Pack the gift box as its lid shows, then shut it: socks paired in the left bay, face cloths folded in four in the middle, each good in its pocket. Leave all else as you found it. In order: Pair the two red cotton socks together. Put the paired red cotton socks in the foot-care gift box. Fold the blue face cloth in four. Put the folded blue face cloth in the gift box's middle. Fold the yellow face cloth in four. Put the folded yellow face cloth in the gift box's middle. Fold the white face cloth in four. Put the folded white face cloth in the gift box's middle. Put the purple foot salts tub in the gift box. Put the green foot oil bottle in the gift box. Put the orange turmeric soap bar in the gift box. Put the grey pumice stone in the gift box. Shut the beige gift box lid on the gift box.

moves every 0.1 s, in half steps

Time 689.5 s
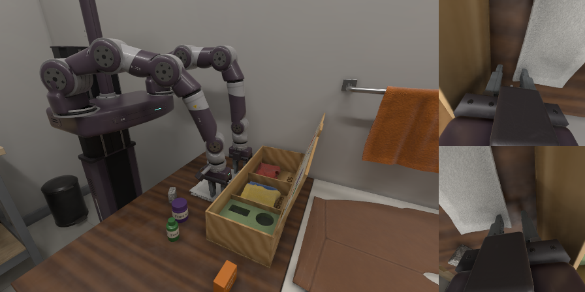C523 R496622417504600501586497450040e458504417 L522622461505600499414505552040e501497468

L501496497
hold
hold
R497490499498500501500 L497488499
R497480499 L497476499
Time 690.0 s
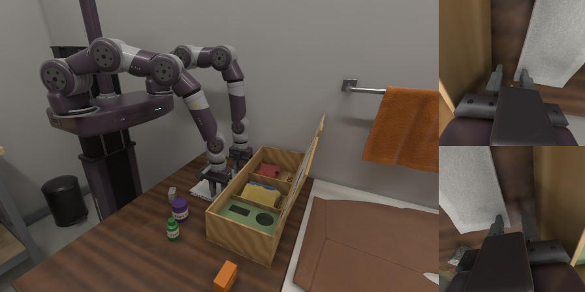C523 R496621417504600500586497450040e458504417 L522622461505600499414505551040e501497468

R498472501 L497470499499498498500
R496472500 L496470500
R497472499 L496472500500498500500
R496472497500502500500 L497472499500496500500
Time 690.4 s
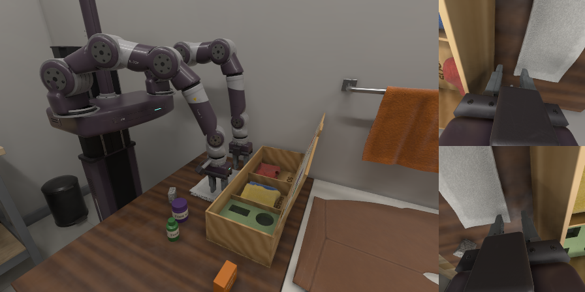C523 R496616417504600500586496450040e458499417 L522616461505600498414506550040e500491469

R497470499 L497474499
R495470498500502500500 L496474497500496500500
R493470499500504500500 L493476499500494500500
R489468497500506500503 L494474497500490500503
